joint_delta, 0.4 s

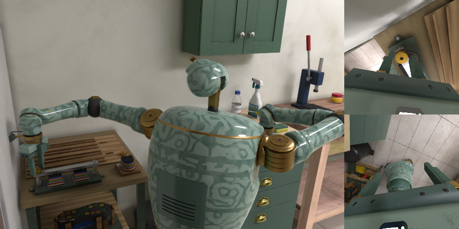R joints 115 37 -102 118 -112 98 -130, 432 -129 936, 0 0 -100, 0 -100 0, 110. L joints 133 84 56 90 -57 -112 -33, -194 609 952, -1 0 -100, 97 26 -1, 40. Torso joints 250. Base. Camera -859 -369 1564, 83 46 -33, 49 -87 2

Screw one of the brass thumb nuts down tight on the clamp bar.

L517500486499500500877484 B500500500
